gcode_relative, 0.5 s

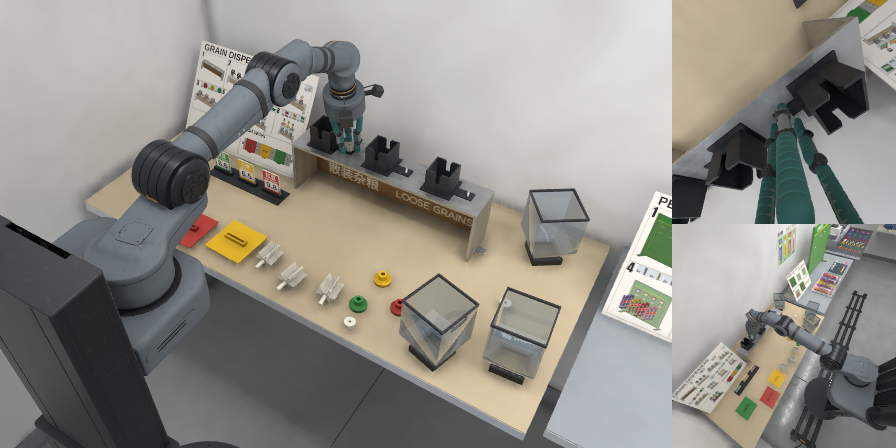R 796 11 183, 24 4 -97, -8 100 2, 28. Base. Camera -354 -652 1164, 62 38 -69, 52 -85 -1

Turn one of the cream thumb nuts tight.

G91 G1 X0.0 Y0.2 Z0.5 A2.1 B0.5 C-8.1 S25.3
